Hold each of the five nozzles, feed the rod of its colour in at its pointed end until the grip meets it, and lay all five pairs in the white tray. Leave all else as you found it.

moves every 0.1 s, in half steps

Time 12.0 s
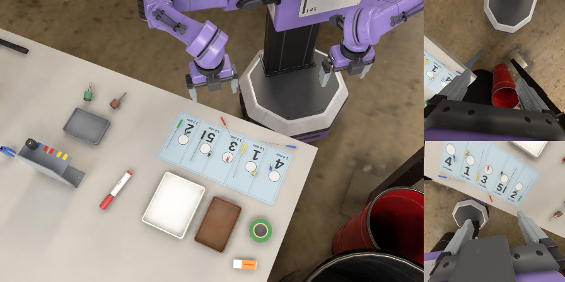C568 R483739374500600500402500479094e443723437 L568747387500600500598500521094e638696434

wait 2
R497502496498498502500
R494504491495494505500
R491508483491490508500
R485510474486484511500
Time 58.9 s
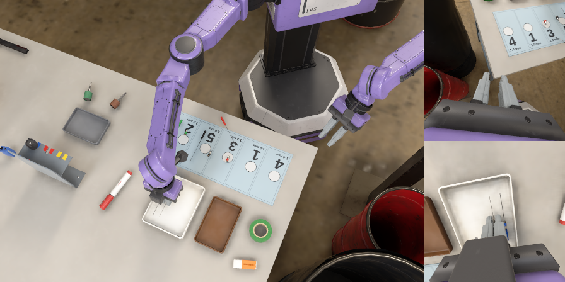C568 R446791316494599488409500541006e464739405 L561779355454580461436500577023e651715425

R500506500500500500505
hold
hold
R502494502
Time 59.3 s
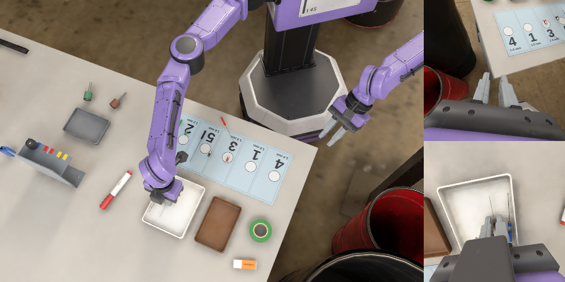C568 R446791316494599488409500541011e465739405 L561779355454580461436500577023e651715425

R505466507500494500500
R514438520502484500500
R531432547504474497500
R552448580506464497500
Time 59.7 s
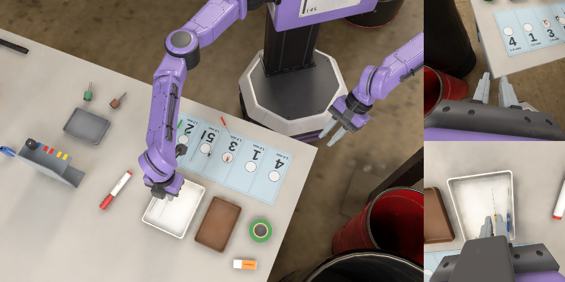C568 R447785318495599488407500536011e462737408 L561779355454580461436500577023e651715425

R567472607507460497500
R574492622508456499517
R579502627510454498500
R582506629510454498500
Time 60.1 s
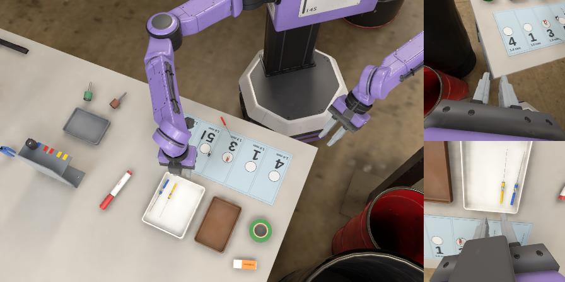C568 R459781336498599490401499512028e448737422 L560779355454580461436500577023e651715425

R582508629510454498500
R582508629510456498500
R582508629510456500500
R581508627510454500500
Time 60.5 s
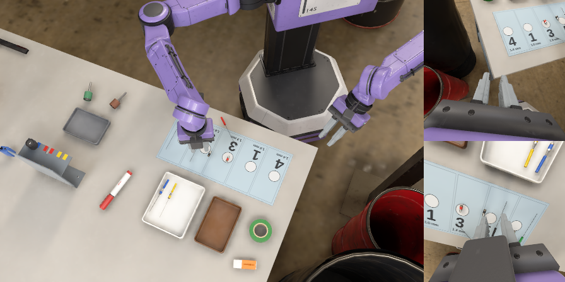C568 R471782355500600494401499489028e441740435 L560779355454580461436500577023e651715425

R581508627510454500500
R579508625510454500500
R571506615510460500500
R559504597509466502500
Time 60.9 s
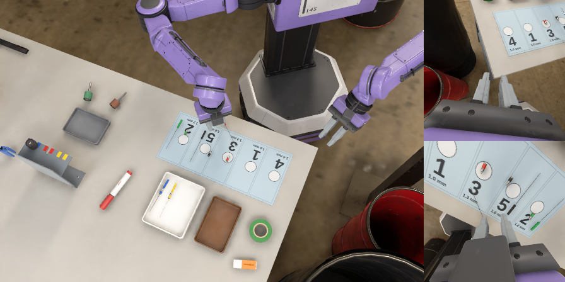C568 R482783373500600498406499467028e438742444 L561779355454580461436500577023e651715425

R541504565506476501500
R524502538
hold
hold
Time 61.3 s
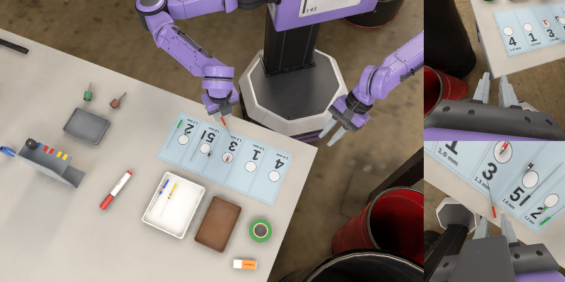C568 R486784379500600499409500459028e438743447 L561779355454580461436500577023e651715425

hold
hold
R500522502500500500487
R498542502
R499552504
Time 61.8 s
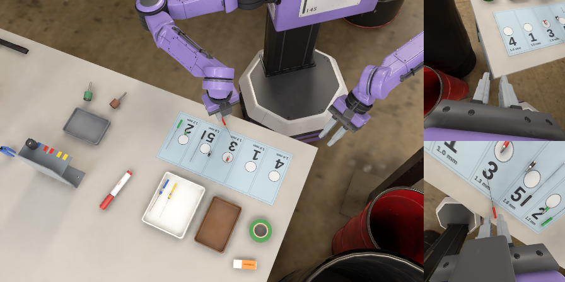C568 R486786380500600500409500459015e437743447 L561779355454580461436500577023e651715425

R498546502
R500532502
R500520500
hold
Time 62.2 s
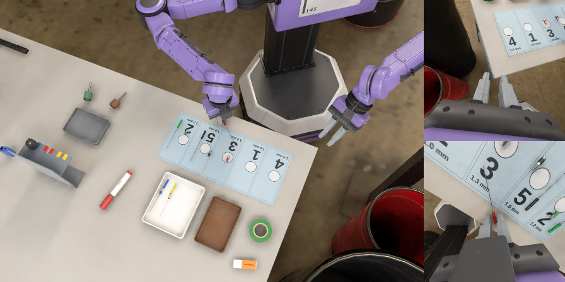C568 R486792380500600500409500459015e437744448 L561779355454580461436500577023e651715425

hold
hold
hold
R500500502500500500485
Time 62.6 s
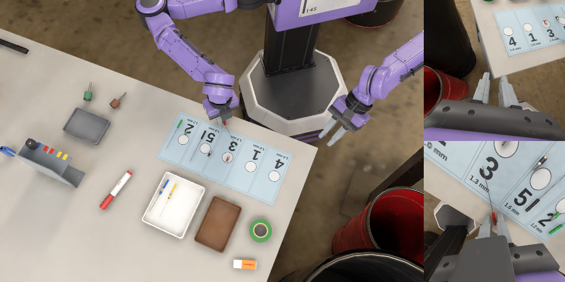C568 R486793380500600500409500459015e437744448 L561779355454580461436500577023e651715425

hold
hold
hold
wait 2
R511476492500510500500
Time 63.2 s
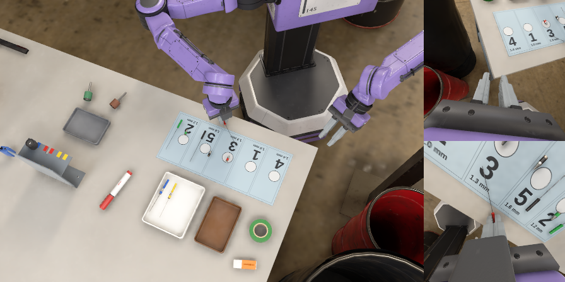C568 R486793380500600500409500459004e437744448 L561779355454580461436500577023e651715425

R521456484500522500500
R545450469500538500500
R563460457500548500500
R578478449500556500500
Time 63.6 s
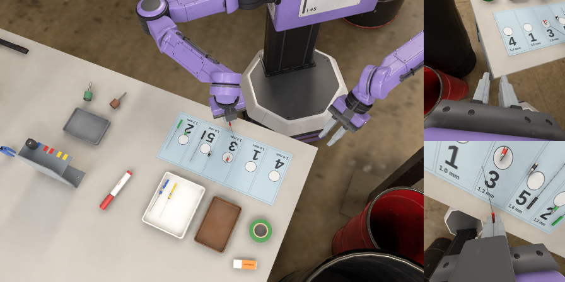C568 R491787377500600500404500473004e439742442 L561779355454580461436500577023e651715425

R585488443500558500500e539480403
R586494441500560500500
R588498440500560500500
R588498440500560498500
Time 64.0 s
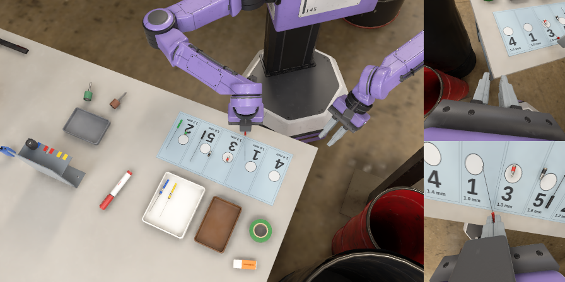C568 R505785367499600501400499508004e445738427 L561779355454580461436500577023e651715425

R588498440498560498500
R588498440498562498500
R588498440498562500500
R588498440498562500500
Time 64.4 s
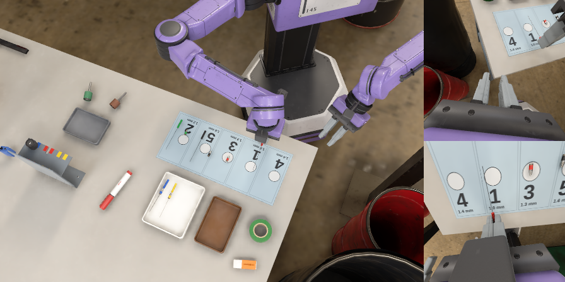C568 R518785358500600501408499539004e455735415 L561779355454580461436500577023e651715425

R586498441498560500500
R579498446498554498500e569484444
R567498455498546498500e562488454
R545500469498532498500e543494469
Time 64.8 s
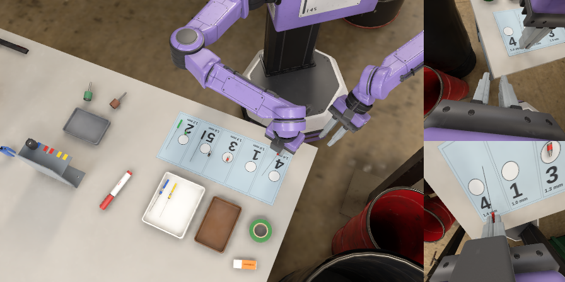C568 R530784350500600500422500563004e466732405 L561779355454580461436500577023e651715425

Re523500483
hold
R502500500500502500500
hold
R500500500
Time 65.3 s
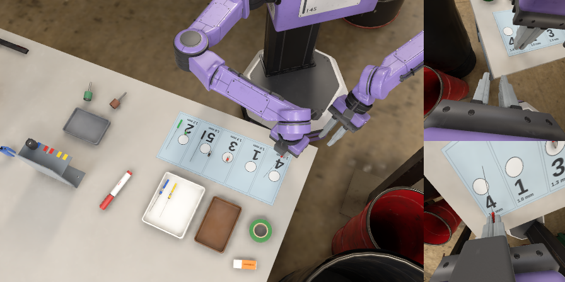C568 R532785348500600500425500567004e468732403 L560779355454580461436500577023e651715425

hold
R500502500
R500520500
R500538500
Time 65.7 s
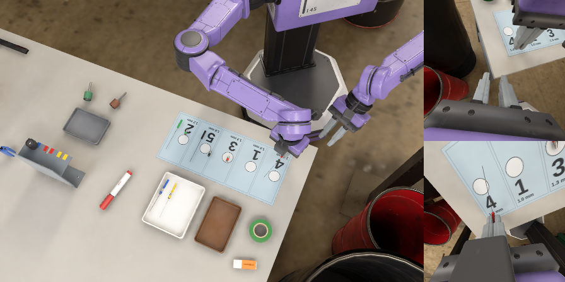C568 R532785348500600500425500567004e469732403 L561779355454580461436500577023e651715425

R500546500
R500540500
R500526500
R500514500500500500510
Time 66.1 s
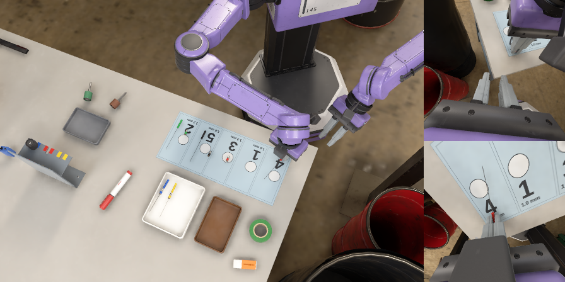C568 R532791348500600500425500567004e468734403 L561779355454580461436500577023e651715425

hold
R500502500
hold
R498496500 L496500499500500500506
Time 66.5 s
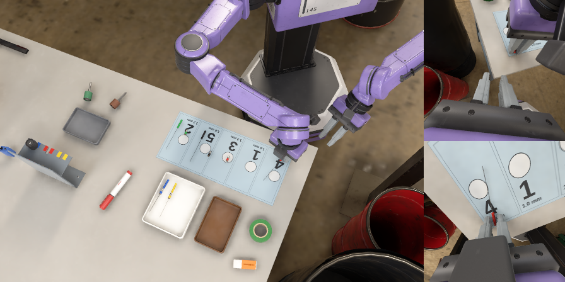C568 R532792348500600500425499567014e469734403 L561779355454580461436500577023e651715425

R484474499498496500500 L472502493500496500500
R463452497496490503508 L444504484500492500500
R427448493493482503500e457494533 L414506476500488500500
R396458489493476505500e442504546 L394506469500486500500
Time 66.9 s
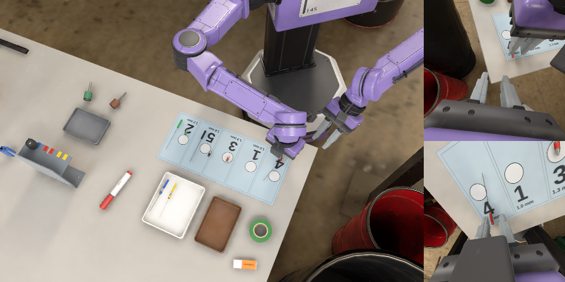C568 R528787348499600499423500564022e466732405 L555780353455580460434500575029e645716423

R371476488491474506500e435512553 L384506467500484500500
R361486486491472508500e430518562 L381506466498484500500
R357490487489472508500e435520563 L392504470498484500500
R359492486489472508500 L410502476498486500500
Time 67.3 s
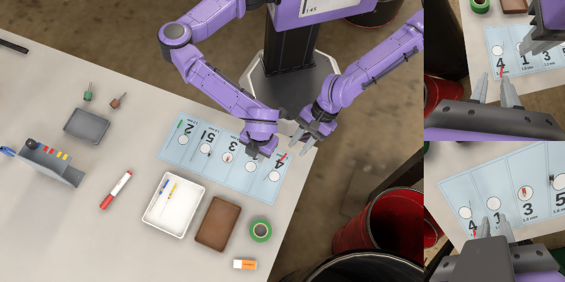C568 R508784346497600493415501552022e456735413 L538781348458580457428500570029e627719420

R371492488489474508500 L440502485
R390494490491478506500
R426496494494484503500 L487500496
hold
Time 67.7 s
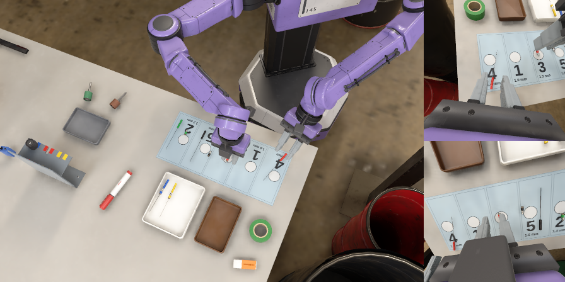C568 R490783344495599488409500541022e449737422 L530781346460580455425500567029e618721420

hold
hold
hold
hold
R500520500500502502492 L502522498500500500486
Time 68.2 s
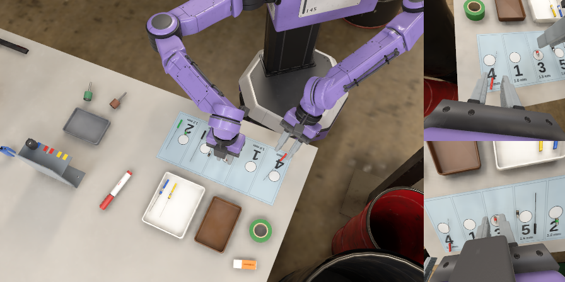C568 R488783344495599487408500539022e448737423 L530781346460580455425500566029e618721420

R502540500 L502542498
R500552500 L502552498
R500546498 L502546498
R500532500 L502530500
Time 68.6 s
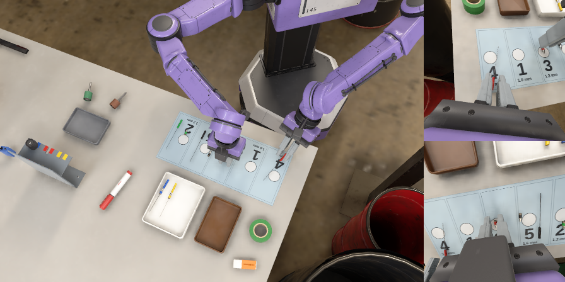C568 R488789344494599488408499540014e448738422 L530788346460580455425500566015e617724420

R500518500 L502518502
L500510502
R500504500
R500502500
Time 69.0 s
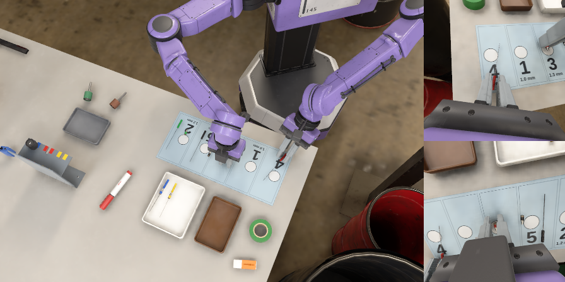C568 R488791344494599488408499540014e448739422 L530790346460580455425500567015e617725419

hold
R500500500500500500486 L500500500500500500486
hold
hold
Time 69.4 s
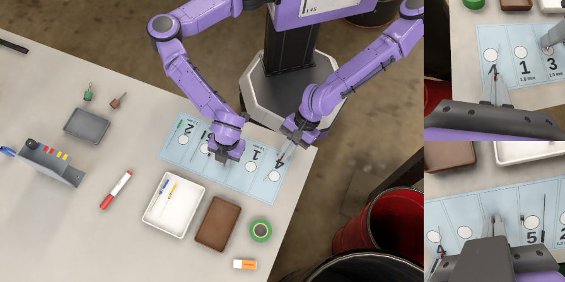C568 R488792344494599488408499540006e448739422 L530790346460580455425500567005e617725419

hold
R502496500498500498500 L500496500500500502500
R510476498497500493500 L503478504505498505500
R521452494493500485500 L504456509512492512500
R544440487489500474500 L508444523522486518500
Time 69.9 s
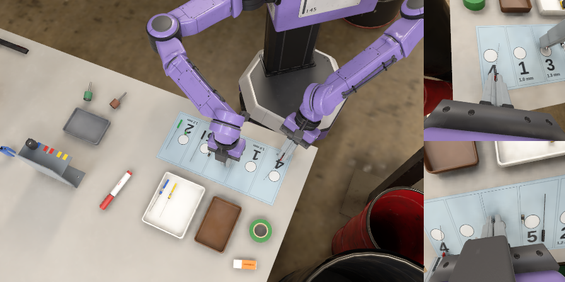C568 R489789343497599486408502540006e448738423 L530788346459580456425497566005e619725419

R566442483485502464500 L515444534527482525500
R583452478484502458500 L518452543530480531500
R591460475482502457500e501508496 L522458549529478533500
R596464471482500457500e502506498 L524462550528478538500
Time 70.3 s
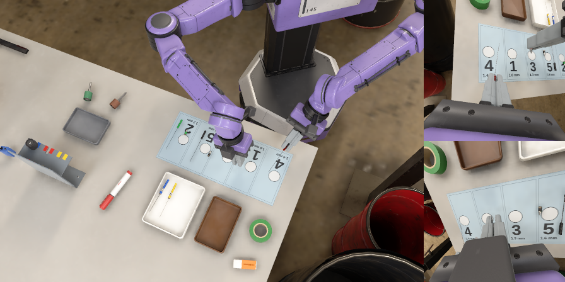C568 R500781341515597479411523540006e448738423 L533780352452579463420478556005e627721419

R596466471479502455500e501510496 L524462552526478538500
R597464473479502455500 L524462552522478541500
R597464473480502457500 L523462548520478541500
R587468475480500461500 L514468532518480539500
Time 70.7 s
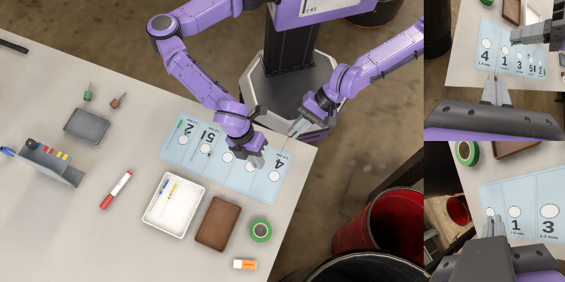C568 R514776336535588469419546537006e448739422 L536774359440573465421456543005e640719421

R574472480483500467500 L506476511513484534500
R548482487487500476500 L500486500508488523500
R527490493 L497492496
L498496498501498506500
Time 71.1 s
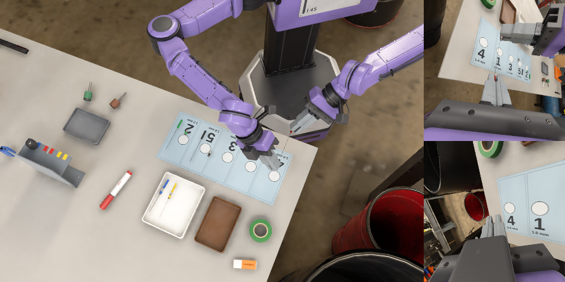C568 R523773334548580463427559533006e449739422 L537771361433565465426442534005e645721422

R504498499500500498500
hold
hold
L497498496
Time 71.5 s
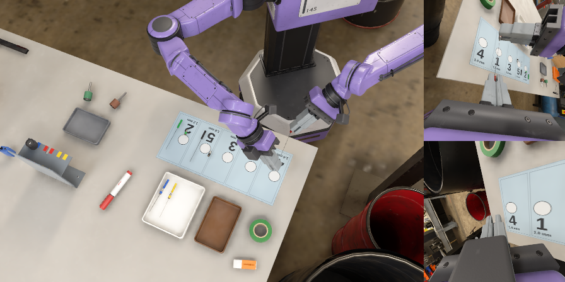C568 R524773333548579463427560533006e449739422 L537771361432565465426441534005e646721421

L497498493
L495498493
L497500493
L497500493
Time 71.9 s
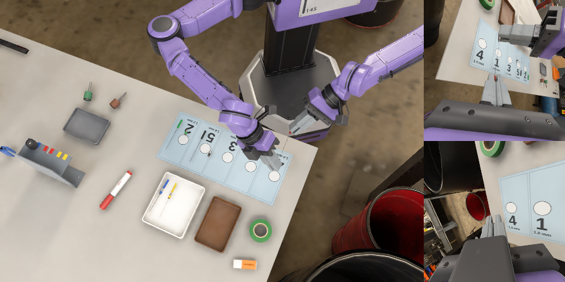C568 R524773333548579463427560533006e449739422 L536771360432565465426441534005e645722421

L499500492
hold
hold
hold
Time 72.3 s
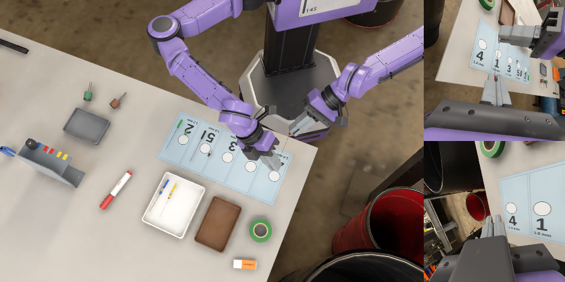C568 R524773333548579462427560533006e449739422 L536771359432565465426441534005e644722421

L503498504
L503498507
L504498511
L504500511
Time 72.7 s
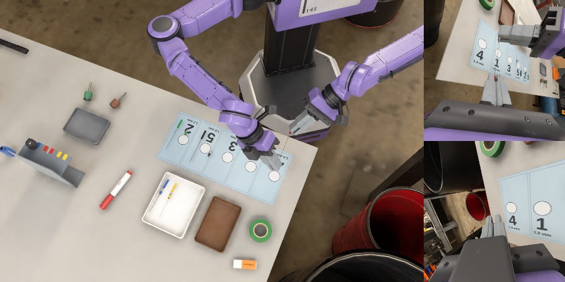C568 R524773334548579463427560533006e449739422 L536771360432564465426441534005e645722421

hold
hold
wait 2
L500500498
L501500496
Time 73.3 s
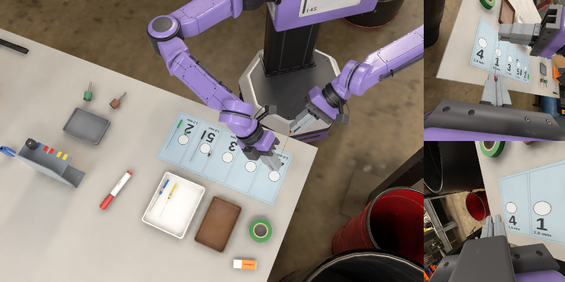C568 R524773333548579463427560533006e449739422 L537771361432565465426441534005e646721421

hold
L499502496
L499500496
L497500494
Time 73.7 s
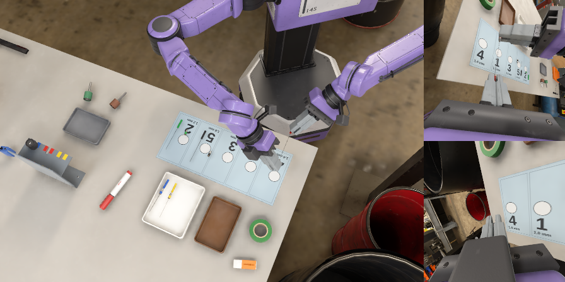C568 R524773333548579463427560533006e449739422 L536771360432565465426441534005e645722421

L497500493
L497500493
hold
hold
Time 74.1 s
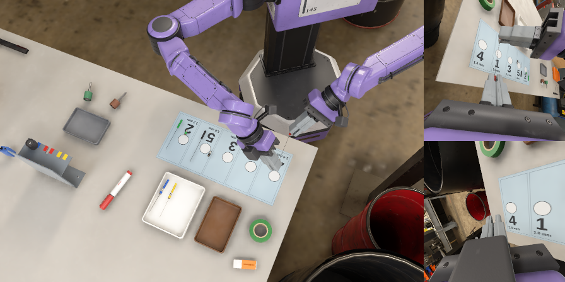C568 R524773333548579463427560533006e449739422 L536771359432565465426441534005e644722421

hold
hold
R500500500500500500509 L500500498500500500509
L499500494
L496500491
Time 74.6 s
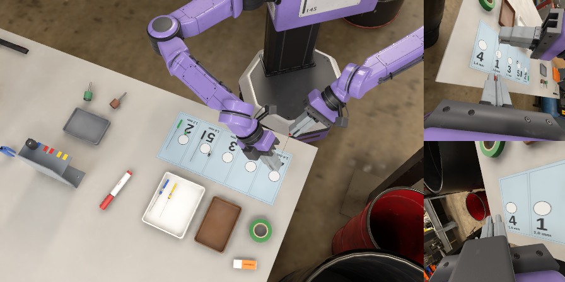C568 R524773333548579463427560533006e449739422 L536771359432565465426441534005e644723421

L493500485
L490500481
L490500480
L489498476
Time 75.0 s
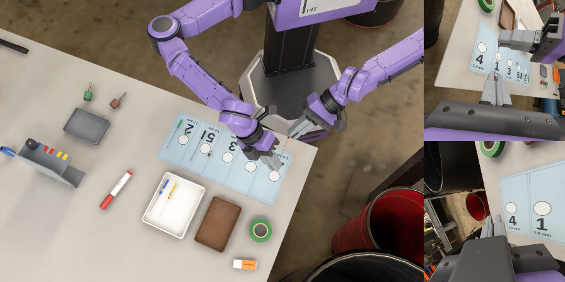C568 R524773333548579463427560533006e449739422 L535771356432565465426441534005e642724420

L489498474
L486498470
L486500468
L486500468
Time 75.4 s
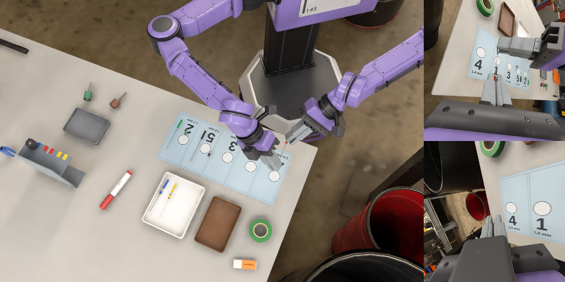C568 R524773333548579463427560533006e449739422 L533771352432565465426441534006e639726419

L486500468500498500509
L485500466
L485500466
L485500466
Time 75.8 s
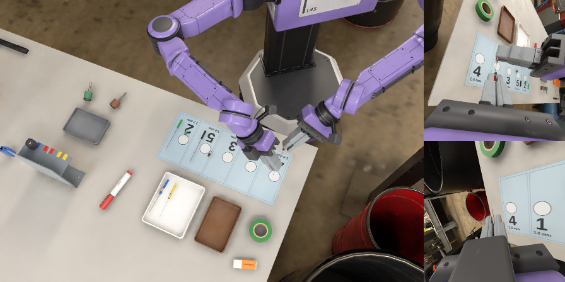C568 R524773333548579463427560533006e449739422 L531771347433565465426441533006e634729418

L486500468498500500500
L489500474
L490500478
L493498483
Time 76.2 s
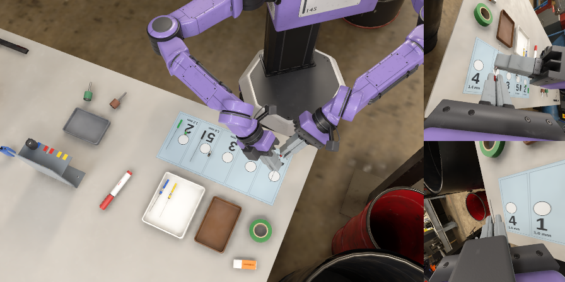C568 R524773333548579463427560533006e449739422 L529771342432565464426441534006e629731417

L493500487
hold
hold
hold
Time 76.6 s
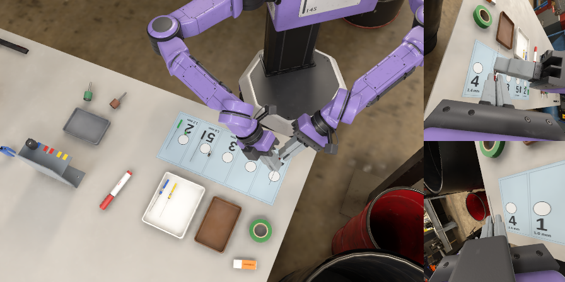C568 R524773333548579463427560533006e449739422 L528771341433565464426441534006e627732417

hold
R500498502500500500490 L500498500500500500516
hold
hold
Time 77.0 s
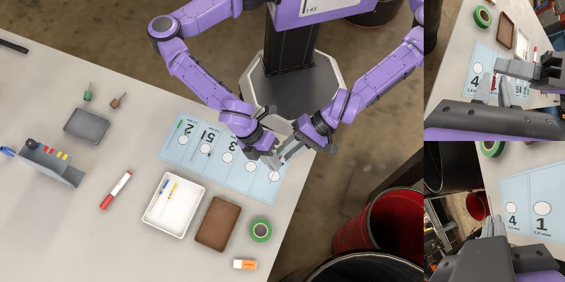C568 R524773334548579463427560533006e449739422 L528771341433565465426441534022e627732417

L500500500
L504498501
L523490512499504492500
R496502499500500502500 L543482524495508485500
R466506490503500507500 L560488537491514473500
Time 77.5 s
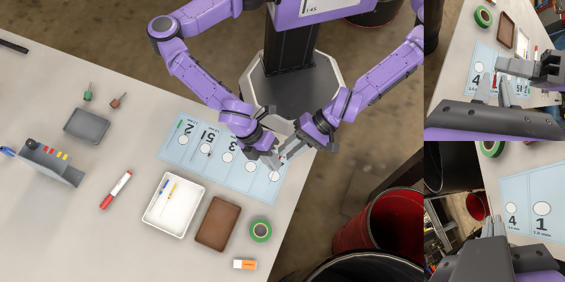C568 R523773333548579463427560533006e449739422 L530770342434566465425444535022e629731417

R427512481507500517500 L570500546487518466500e552442515
R390518470513500524500 L572516547484522460500
R367522464516500530500 L572528549482522459500
R356524460517500533500 L572532549480524459500
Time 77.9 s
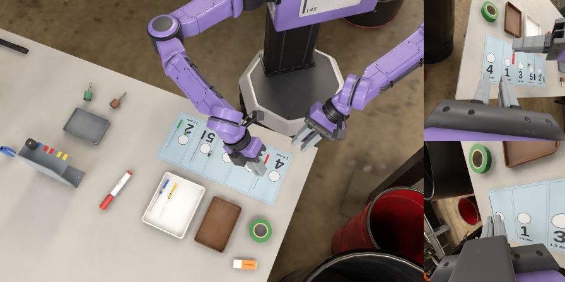C568 R511775330540585467422551536006e449739421 L540771349443575465420461546022e637722420

R352524461517500535500e516496479 L572534549476524460500
R352524461515500538500e523498469 L572534547472524462500
R350524461515500538500 L570534546471522465500
R350524459515500538500 L563530541472520469500
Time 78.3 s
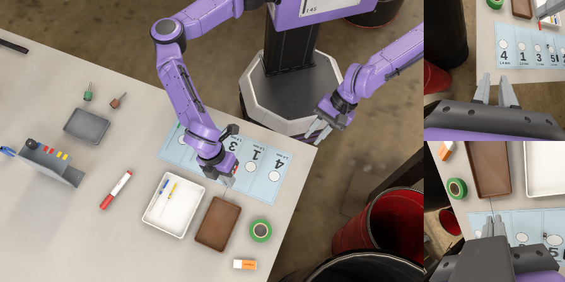C568 R489779324525594475414533539006e452738418 L551776356454580461421484560022e644715423

R350522459515500536500 L554526537477518474500
R350520459515500536500 L535516526483512483500
R352520461515500536500 L521510514
R363518465513500534500
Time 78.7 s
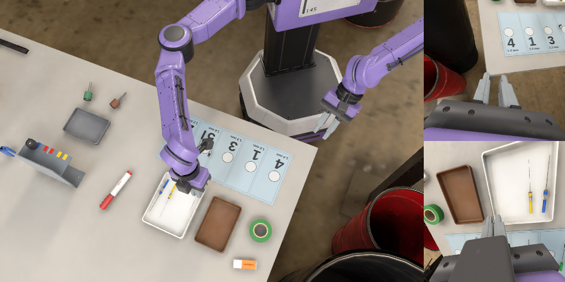C568 R466782318508598483410514541006e458736411 L557779360460580455425499566022e648711427

R382516469510500531500 L502502502
R419510481
R455504488503500514500
hold
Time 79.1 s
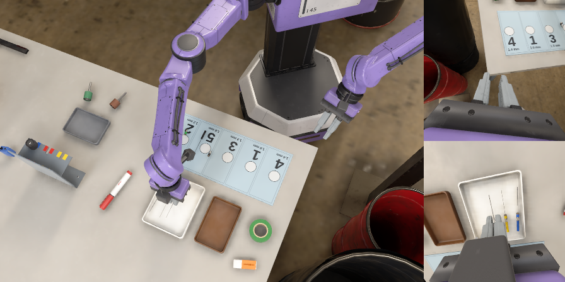C568 R451784314496599487409501541006e466736404 L558779360460580455425500566022e648710427

hold
hold
hold
R502518500e498512498
